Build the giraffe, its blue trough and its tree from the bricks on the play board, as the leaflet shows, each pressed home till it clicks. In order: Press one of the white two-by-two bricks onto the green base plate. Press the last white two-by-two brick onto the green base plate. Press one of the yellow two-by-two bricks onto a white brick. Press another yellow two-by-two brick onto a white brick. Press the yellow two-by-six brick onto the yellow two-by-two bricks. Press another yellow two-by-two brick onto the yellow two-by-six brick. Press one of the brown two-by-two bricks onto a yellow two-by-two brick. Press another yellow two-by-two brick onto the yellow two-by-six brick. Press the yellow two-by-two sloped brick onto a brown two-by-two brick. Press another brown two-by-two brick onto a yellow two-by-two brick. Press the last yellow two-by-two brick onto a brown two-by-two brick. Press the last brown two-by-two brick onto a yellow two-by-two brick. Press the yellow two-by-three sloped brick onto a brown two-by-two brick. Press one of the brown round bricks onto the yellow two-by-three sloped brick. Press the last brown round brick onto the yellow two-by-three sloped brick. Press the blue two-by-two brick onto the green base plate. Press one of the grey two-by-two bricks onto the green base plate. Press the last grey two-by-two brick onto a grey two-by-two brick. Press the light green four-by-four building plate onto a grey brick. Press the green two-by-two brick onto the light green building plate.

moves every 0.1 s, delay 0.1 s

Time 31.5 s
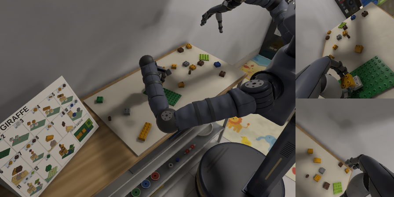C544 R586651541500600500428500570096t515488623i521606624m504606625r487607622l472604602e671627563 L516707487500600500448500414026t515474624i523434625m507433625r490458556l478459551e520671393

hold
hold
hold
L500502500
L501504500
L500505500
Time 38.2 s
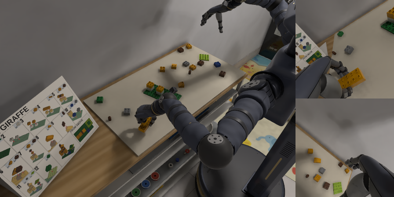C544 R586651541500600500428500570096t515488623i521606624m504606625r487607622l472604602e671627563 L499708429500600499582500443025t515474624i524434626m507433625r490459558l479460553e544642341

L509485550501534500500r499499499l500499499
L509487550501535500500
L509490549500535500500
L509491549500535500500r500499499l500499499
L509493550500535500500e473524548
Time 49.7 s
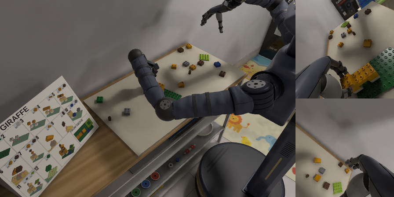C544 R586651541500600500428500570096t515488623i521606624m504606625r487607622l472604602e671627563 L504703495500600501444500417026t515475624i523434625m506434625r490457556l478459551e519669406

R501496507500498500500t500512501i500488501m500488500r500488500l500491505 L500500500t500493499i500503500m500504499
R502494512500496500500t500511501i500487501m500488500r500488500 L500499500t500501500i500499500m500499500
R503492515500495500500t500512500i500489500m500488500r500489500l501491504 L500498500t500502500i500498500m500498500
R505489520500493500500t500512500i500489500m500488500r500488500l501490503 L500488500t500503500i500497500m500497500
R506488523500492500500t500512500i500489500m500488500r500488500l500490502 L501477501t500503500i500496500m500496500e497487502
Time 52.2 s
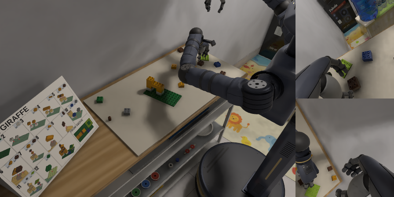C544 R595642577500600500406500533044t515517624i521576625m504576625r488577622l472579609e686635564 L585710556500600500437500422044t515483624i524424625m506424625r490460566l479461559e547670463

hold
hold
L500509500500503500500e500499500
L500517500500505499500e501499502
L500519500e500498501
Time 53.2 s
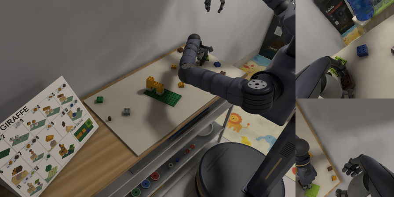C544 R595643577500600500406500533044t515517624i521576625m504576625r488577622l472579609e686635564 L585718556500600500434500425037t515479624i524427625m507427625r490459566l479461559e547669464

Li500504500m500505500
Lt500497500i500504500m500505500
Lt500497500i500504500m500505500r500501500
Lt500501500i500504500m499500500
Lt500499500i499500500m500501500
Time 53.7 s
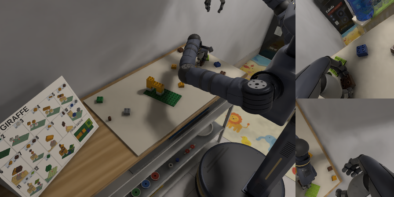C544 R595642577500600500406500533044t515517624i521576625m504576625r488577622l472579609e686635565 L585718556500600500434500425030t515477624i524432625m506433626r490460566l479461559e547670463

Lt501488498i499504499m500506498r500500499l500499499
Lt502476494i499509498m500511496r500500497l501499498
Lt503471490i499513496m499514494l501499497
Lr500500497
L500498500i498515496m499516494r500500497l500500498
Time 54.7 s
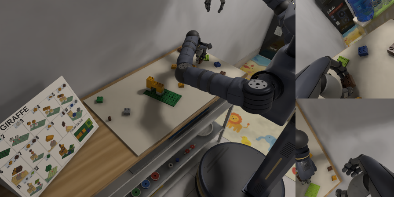C544 R595643577500600500406500533044t515517624i521576625m504576625r488577622l472579609e686635565 L577708549500600500435500424026t516474624i523433625m506434625r490460559l479460553e539666456

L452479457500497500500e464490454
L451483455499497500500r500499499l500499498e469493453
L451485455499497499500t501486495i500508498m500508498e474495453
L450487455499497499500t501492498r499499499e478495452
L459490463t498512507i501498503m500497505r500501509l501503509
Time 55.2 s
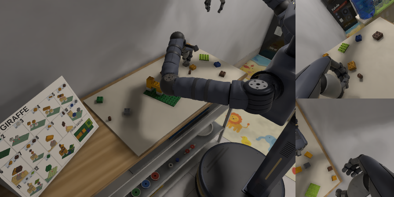C544 R595643577500600500406500533044t515517624i521576625m504576625r488577622l472579609e686635565 L551699526500600501440500420000t517452618i523444623m506448621r490458557l478458551e522662430

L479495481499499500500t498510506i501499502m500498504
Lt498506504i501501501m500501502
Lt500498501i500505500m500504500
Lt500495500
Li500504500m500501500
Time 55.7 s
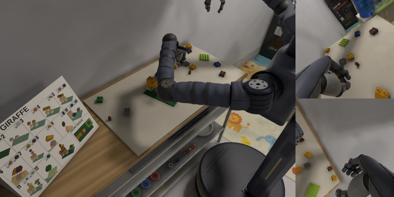C544 R595643577500600500406500533044t515517624i521576625m504576625r488577622l472579609e686635564 L546698521500600500441500420000t515459624i524447625m506449625r490460566l479461560e521662426

Lt501491497i499504499m500503498r500500499l500499499
Lt501495498i500499500m500504498
Lt500510502i500484503m499510488
Lt500527504i497464503m498514471
Lt498544501i494455499m501508458r500500501
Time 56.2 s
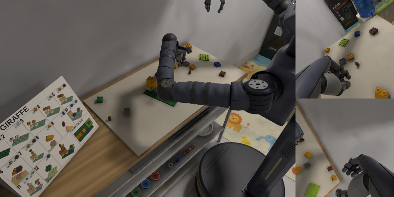C544 R595643577500600500406500533044t515517624i521576625m504576625r488577622l472579609e686635565 L545698521500600500441500420001t516463625i524438628m505456617r490460565l479461559e521662426

Lt500541497i493466495m501499467l500500501
Lt500529495i494482495
hold
Lm500498497
Lm500498497
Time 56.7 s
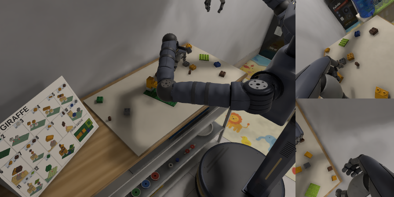C544 R595643577500600500406500533044t515517624i521576625m504576625r488577622l472579609e686635565 L545698521500600500441500420069t515512623i515398625m506458576r490460566l479461560e521662426

hold
Lt500492502i500503501
L498501500502499503500t500484502i500512501
L495502499505499506500t500485501
L491503498508498511500t500490500i500509499
L487505498511497515500t500491499i500508499
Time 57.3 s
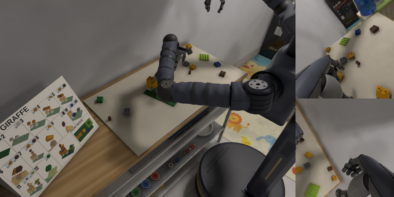C544 R595643577500600500406500533044t515517624i521576625m504576625r488577622l472579609e686635565 L544698521494600504442500419049t515497625i515410626m506457574r490460566l479461560e520662422

L485507499513497519500t500489500i500510500
L483508499514496522500t500497500i500503500
L482509499515496523500t501489499i501511499m500500498r500500498l500500498
L481511499515496524500t500498500i500503500m500499500r499500500l500501500
L482513499514496523500t500501500m500500501
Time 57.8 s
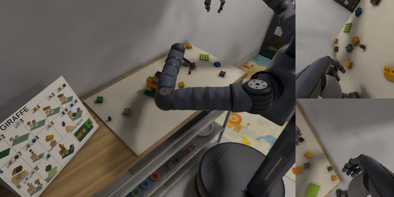C544 R595642577500600500406500533044t515517624i521576625m504576625r488577622l472579609e686635565 L533702521456586526447500415029t515484624i516423625m506457573r490460565l479461559e519665412

L483513500514497522500t500501500m500500501r500500501l500500501
L486514500511497519500
L489513500508498515500t500499500
L493512500505499510500
L496512500503499505500
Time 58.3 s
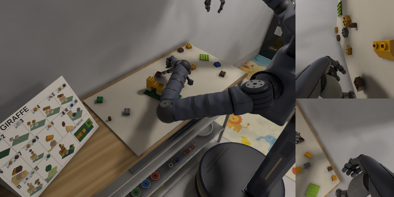C544 R595642577500600500406500533044t515517624i521576625m504576625r488577622l472579609e686635565 L525708522430560538452500412031t515485624i515422626m506456574r490460566l478461560e521676407

L499508500
hold
L500500500500500501500
hold
hold
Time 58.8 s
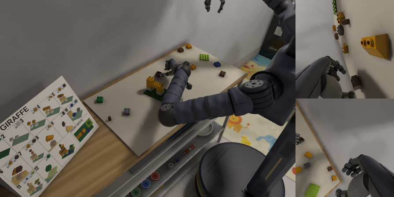C544 R595642577500600500406500533044t515517624i521576625m504576625r488577622l472579609e686635565 L524711522428557539453500412031t515485624i515422626m506456574r490460566l478461560e522678406

L497503501500501500500
L494506503500502499500
L491510504
L489513506500501500500
L490514506
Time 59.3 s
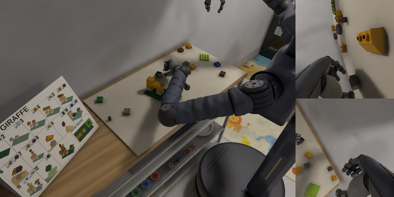C544 R595642577500600500406500533044t515517624i521576625m504576625r488577622l472579609e686635565 L521714523429558540451500413031t515485624i515422626m506456574r490460566l478461560e522678407

L491512505
L494508503
L497504502
hold
hold
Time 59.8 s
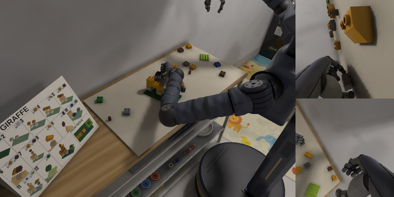C544 R595642577500600500406500533044t515517624i521576625m504576625r488577622l472579609e686635565 L518719525429558540451500413031t515485624i515422626m506456574r490460566l478461560e523680408

Lt500496500i500505500
Lt500495500
Li500505500
Lt500496500i500506500
Lt500496500i500506500
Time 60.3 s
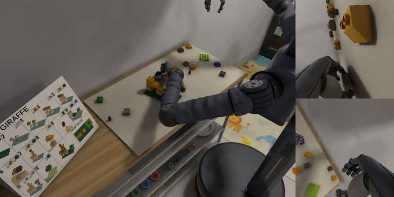C544 R595642577500600500406500533044t515517624i521576625m504576625r488577622l472579609e686635565 L518719525429558540451500413023t515480624i516428626m506457574r490460566l478461560e523680408

Lt500496500i500506500
Lt500496500i500506500
Lt500496500i500506500
Lt500496499i500505498
Lt500489497i501511496m500500497r500500498l501500498
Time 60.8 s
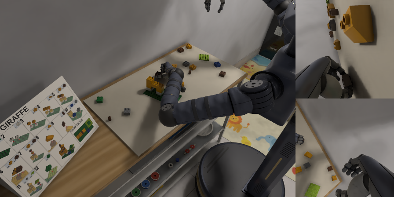C544 R595642577500600500406500533044t515517624i521576625m504576625r488577622l472579609e686635565 L518719525429558540451500413017t515477625i515434626m506457574r490460566l478461560e523680408

Lt501483495i502516494r500500497
Lt501482495m500500497r500500497l501500497
Li503516496m500500497r500500497
Li503516495m500500497r500500497l501500497
Lm500500497r500500497
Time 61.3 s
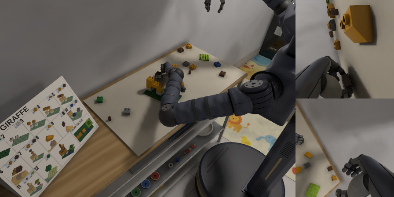C544 R595642577500600500406500533044t515517624i521576625m504576625r488577622l472579609e686635565 L518719525429558540451500413015t515475624i516434625m506456569r490460562l479461556e523680408

Lm500500497r500500497l500500498
Lm500500497r500499497l500500498
L500498500
L500491499500500499500m500500497r500499498l500499498
L500483499498499497500
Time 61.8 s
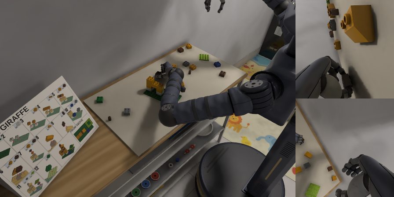C544 R595643577500600500406500533044t515517624i521576625m504576625r488577622l472579609e686635565 L518718525429558540451500413015t515475624i516435625m507456565r491459558l479460553e523679408

L502482498494498489500e491474506
L504487497489496480500t502483496m500499499r499499499l500499499
L505490496485494473500
L507492495484494468500
L507494495485494466500
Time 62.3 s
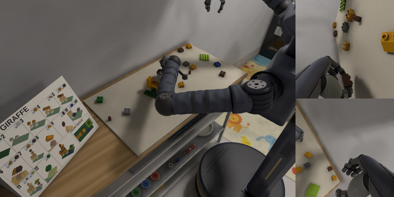C544 R595643577500600500406500533044t515517624i521576625m504576625r488577622l472579609e686635565 L521712523455587521458500409016t515476624i516435625m507455563r490458556l478459551e519665413

L507496495485494465500
L507497495486494465500
L507499495487494465500
L506502494488494465500r500499499l500499500
L505504494488494465500
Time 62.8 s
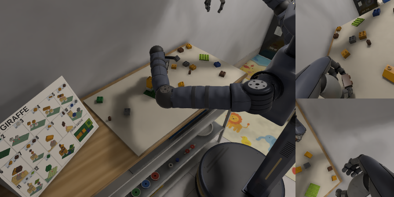C544 R595642577500600500406500533044t515517624i521576625m504576625r488577622l472579609e686635565 L527712519517598495468500405016t515476624i516435625m507455563r490458556l478459551e520666421

L505505495490495469500
L504507496493496475500
L503510496495497483500
L502512497497498490500
L501511499
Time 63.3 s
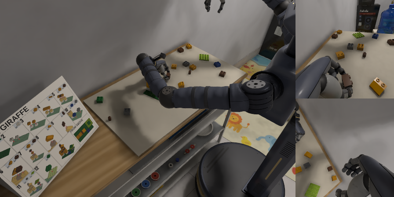C544 R595642577500600500406500533044t515517624i521576625m504576625r488577622l472579609e686635565 L530715516555582486475500403016t515476624i516435625m507455563r490457556l478458551e524673427

L500507500
L500504500
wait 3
Lt501491498i501508498
Lt499500500i500501500
Lt500502500i500499500
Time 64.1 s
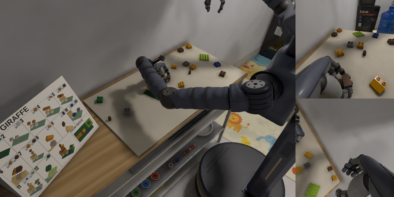C544 R595643577500600500406500533044t515517624i521576625m504576625r488577622l472579609e686635565 L530718516555582486475500403016t515476624i516434625m507455563r490457556l478458551e525674428

Lt500503500i500498500
Lt500503500i500496500
Lt500507500i500491500m500501503r500501502l500501501
Lt500506500i500491500m500501506r500502506l501502505
Lm500500506r500501504l500501503
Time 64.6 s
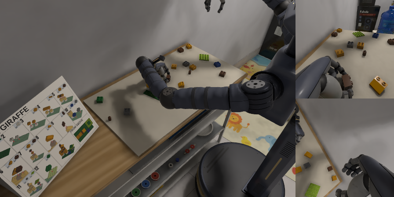C544 R595642577500600500406500533044t515517624i521576625m504576625r488577622l472579609e686635564 L530717516555582486475500403024t515481624i516429626m507456564r490458556l478458551e525674428

Lm500500506l501502503
Li499499500m500500505r500502503l501502503
Lm500500504r500502504
L500499500
L500493500r500500502l500500501
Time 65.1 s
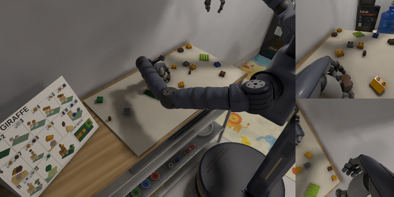C544 R595642577500600500406500533044t515517624i521576625m504576625r488577622l472579609e686635564 L530717516555582486475500403031t515485624i515422625m507456573r490461563l479462558e525674428

L500482500l500500501e496489498
L501477499501500503500r500499501
L503478499502500508500r500499501l500499501
L507483498504500517500r500499501
L509489498507500528500
